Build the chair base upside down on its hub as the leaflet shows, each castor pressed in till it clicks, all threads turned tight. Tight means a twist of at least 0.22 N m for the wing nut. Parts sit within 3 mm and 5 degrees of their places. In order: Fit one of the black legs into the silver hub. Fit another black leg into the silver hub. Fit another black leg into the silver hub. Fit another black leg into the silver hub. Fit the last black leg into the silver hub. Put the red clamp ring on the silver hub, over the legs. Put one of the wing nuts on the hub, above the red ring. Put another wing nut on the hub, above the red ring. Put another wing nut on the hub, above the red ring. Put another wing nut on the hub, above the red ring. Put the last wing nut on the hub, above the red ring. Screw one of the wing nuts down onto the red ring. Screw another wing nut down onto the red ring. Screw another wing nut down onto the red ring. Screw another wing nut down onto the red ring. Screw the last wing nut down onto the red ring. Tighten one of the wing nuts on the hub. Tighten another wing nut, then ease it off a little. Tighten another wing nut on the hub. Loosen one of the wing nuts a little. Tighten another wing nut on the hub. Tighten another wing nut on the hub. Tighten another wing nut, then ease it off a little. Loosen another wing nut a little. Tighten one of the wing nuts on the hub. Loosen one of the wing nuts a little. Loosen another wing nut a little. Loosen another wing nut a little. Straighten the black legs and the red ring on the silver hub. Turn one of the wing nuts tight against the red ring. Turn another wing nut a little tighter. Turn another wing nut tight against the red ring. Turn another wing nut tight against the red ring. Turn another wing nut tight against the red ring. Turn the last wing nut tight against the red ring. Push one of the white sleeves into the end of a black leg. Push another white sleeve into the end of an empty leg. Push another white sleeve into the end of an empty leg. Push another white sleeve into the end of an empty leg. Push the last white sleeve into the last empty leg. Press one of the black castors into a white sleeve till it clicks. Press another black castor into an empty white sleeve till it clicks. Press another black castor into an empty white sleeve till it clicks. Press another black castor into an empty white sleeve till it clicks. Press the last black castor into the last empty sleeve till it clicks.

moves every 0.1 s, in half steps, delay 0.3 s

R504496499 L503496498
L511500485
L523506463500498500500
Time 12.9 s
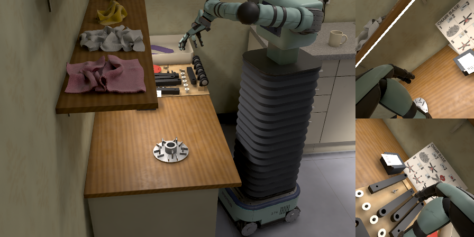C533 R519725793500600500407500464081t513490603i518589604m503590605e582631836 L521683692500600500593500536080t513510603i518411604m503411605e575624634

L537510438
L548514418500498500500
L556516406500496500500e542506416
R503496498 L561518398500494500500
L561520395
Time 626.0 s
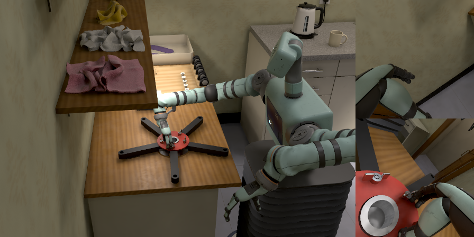C533 R489773613500600500529500404048t511508604i523569605m506569605e545734664 L548709441500600500596500528080t513510603i518411604m503410605e644655453

R502498499500484500500t501501500m500501501
R503498501500484500500
R503498501501482502500
R503500501501482502500i500500501m500502501
R504500499502484499500t499500500
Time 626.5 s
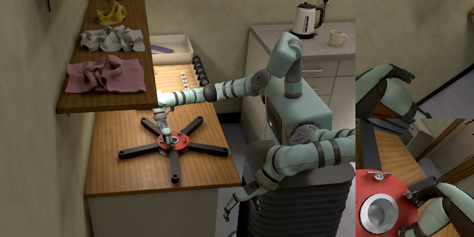C533 R489773613500600500536500407046t513510604i520570605m505568605e544733663 L548709441500600500596500529080t513510603i518411604m503410605e644655453

R504500499502486499500
R503500501501488502500t497500500m500502501
R503500501501492502500t496501500
Rt495501500
Rt494501500i503501500m501503501
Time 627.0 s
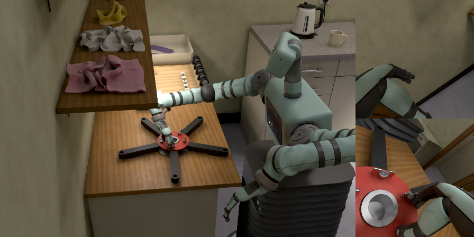C533 R489773612500600501549501413047t516509604i517569606m505568605e541731660 L548709441500600500596500528080t513510603i518411604m503410605e644655453

Rt493501500
Rt492501499i504501499m501503500
Rt491501499
Ri504502499
Rt490501499i505503500
hold
R506500501500498500500t489502500i505503501
R506500501500508500500t488502500i506503501
R507500503501518502500e514516510
R507500503501522502500t489502499i505504500m500501501
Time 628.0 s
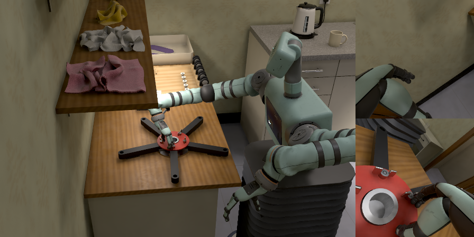C533 R489773613500600501551501414047t516509604i519567605m506570605e541731659 L548709441500600500596500528080t513510603i518411604m503410605e644655453

R506500501501522502500m499500500
R503500501499520503500m499499500
R502500499498516501500t496500499i502505499m499498500
R502500499500510500500t498500499i502505499m500498500
Rt500499499i500505499m500498500
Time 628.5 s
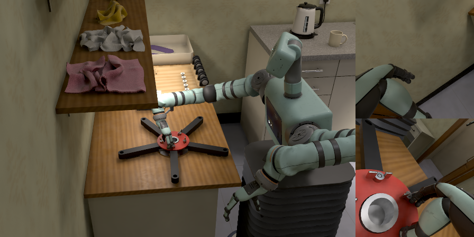C533 R489773613500600501534501406046t508511605i522567606m506572605e544733663 L548709441500600500596500528080t513510603i518411604m503410605e644655453

Rt501499500i499504500
Rt501499500m499498501
Rt502499500
R503496501501492502500t503500500i499501500
R503494501502484499500t504500500i498501500m500499500
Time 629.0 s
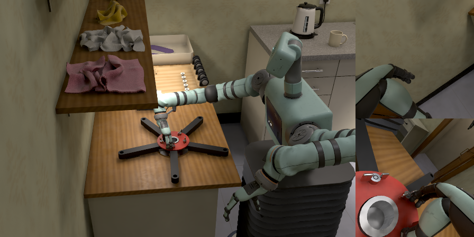C533 R489773613500600500527500404047t508510604i523570605m506570605e546734664 L548709441500600500596500528080t513510603i518411604m503410605e644655453

R503494501502482499500i499500500
R504494499500480500500
R503496498500474500500i500499500m500501500
R503496498500470500500i501499500
R502496499500470500500t499501501
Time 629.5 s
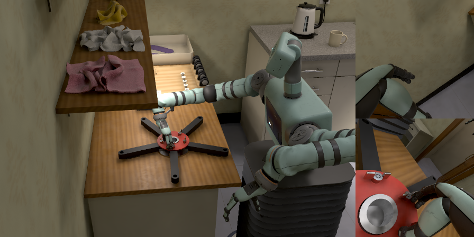C533 R489773613500600501534501406048t511510604i520571605m505568606e544733663 L548709441500600500596500529080t513510603i518411604m503410605e644655453

R502496499500474500500t496501501
R503498498501480502500
R504498499501484502500t491500500
Rt488500499i504503500
Rt487500499i505504500
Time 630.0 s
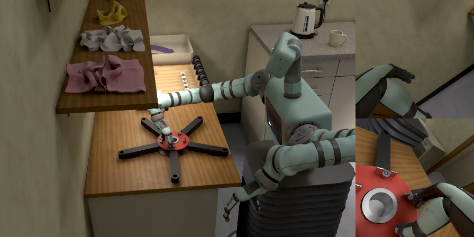C533 R489772612500600501557501418046t519510605i517567605m505569606e539730657 L548709441500600500596500528080t513510603i518411604m503410605e644655453

Rt485500499
Rt484500499i506505501
Rt482500499
Rt481500498i507505500
Rt480501498i507506500
Rt479502498i508506500
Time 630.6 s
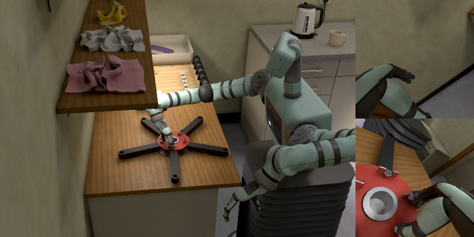C533 R489772612500600501561501421045t520510605i517567605m505569606e538730657 L548709441500600500596500528080t513510603i518411604m503410605e644655453

Rt478502498i508506500
R504500499498496501500t477503497
R506500501498514501500t476504496i509506499
R507500503498534501500t475504496i509506499
R507500503498536501500t477504496i509506499
